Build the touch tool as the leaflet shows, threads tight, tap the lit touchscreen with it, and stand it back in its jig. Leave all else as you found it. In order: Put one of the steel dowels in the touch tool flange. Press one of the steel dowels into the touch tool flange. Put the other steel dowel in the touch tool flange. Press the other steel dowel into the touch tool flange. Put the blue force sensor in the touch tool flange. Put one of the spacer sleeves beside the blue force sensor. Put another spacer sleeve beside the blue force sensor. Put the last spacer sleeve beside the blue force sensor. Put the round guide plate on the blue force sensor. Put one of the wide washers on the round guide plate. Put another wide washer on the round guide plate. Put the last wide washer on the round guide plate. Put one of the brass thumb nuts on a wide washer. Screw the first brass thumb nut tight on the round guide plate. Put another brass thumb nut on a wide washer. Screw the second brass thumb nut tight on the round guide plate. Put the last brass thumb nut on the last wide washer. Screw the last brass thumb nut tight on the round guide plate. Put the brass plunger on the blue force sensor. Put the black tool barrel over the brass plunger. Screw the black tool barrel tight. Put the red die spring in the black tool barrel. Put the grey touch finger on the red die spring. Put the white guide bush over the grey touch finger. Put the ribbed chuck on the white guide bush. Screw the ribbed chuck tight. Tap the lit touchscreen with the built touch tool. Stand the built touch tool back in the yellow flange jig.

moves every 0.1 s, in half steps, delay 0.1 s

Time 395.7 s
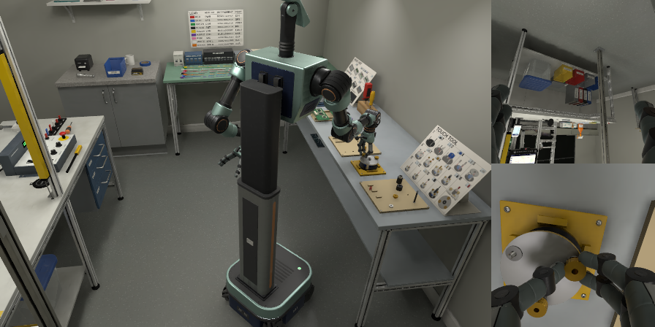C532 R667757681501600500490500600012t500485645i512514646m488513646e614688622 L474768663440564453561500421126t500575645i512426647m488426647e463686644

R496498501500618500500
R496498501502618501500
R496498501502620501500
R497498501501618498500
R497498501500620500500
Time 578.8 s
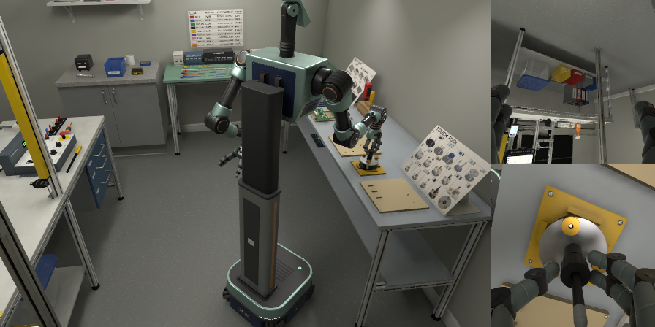C532 R672747673503600501573497568030t500476645i512523647m488523647e616692615 L475768662441564452563500422126t500575645i512426647m488426647e463686643

R501498496498380499500
R501498498498380499500
R501498498498378499500
R500498500498382499500
R500498500498380499500
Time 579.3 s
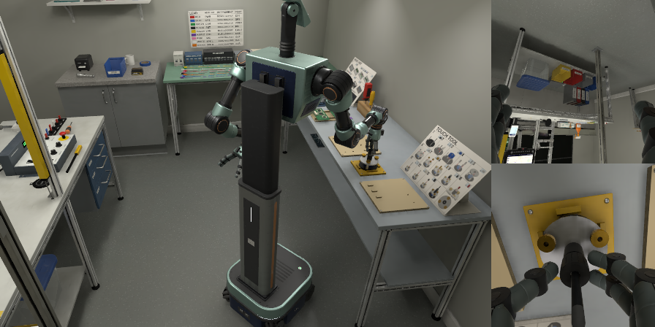C532 R673747672502600502476499597030t500476645i512523647m488523647e617692614 L475768662441564452563500422126t500575645i512426647m488426647e463686643

R498498499498380499500
R498498499498380499500
R498498499498378499500
R498498499498380499500
R500498500499382497500
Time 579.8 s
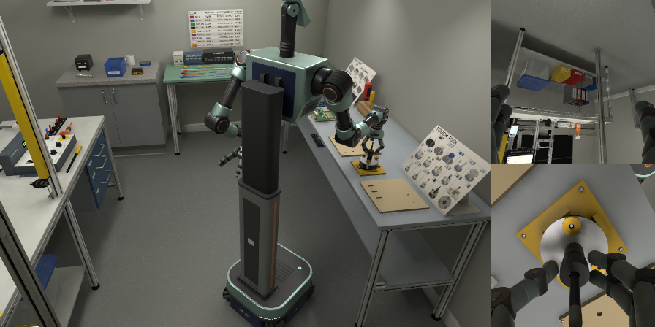C532 R673747673500600501401500516030t500476645i512523647m488523647e617691615 L475768662441564452563500422126t500575645i512426647m488426647e463686643

R500498500499380497500
R498498499499384497500t500503500i500497500m500496500
R498498499498424499500t500505500i500495500m500495500
Rt500505500m500495500
R499498497500494500500t500505500i500495500m500495500
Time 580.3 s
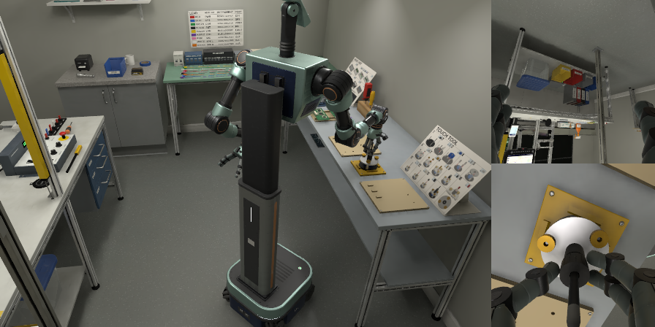C532 R673747673501600500418501443024t500479646i512520647m488520647e617691616 L475768662441564452563500422126t500575645i512426647m488426647e463686643

Rt500501500i500495500m500499500
Rt500503499i500498499m500497499
Rt500510496i500494497m500493497
Rt500516494i500490496m500488496
R498498499500506500500t500517493i500489496m500488496
R499498497500544500500i500489496m500488496
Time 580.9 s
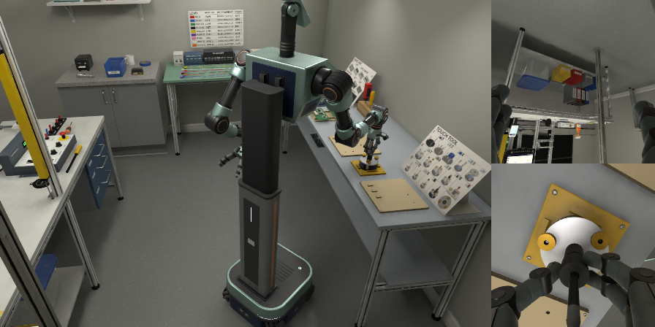C532 R673747673501600500418501443019t500481645i512518646m488518646e617691615 L475768662441564452563500422126t500575645i512426647m488426647e463686643

R499498497500588500500
R499498497502612501500
R499498497502618501500
R499498497502620501500
R497498497502620501500
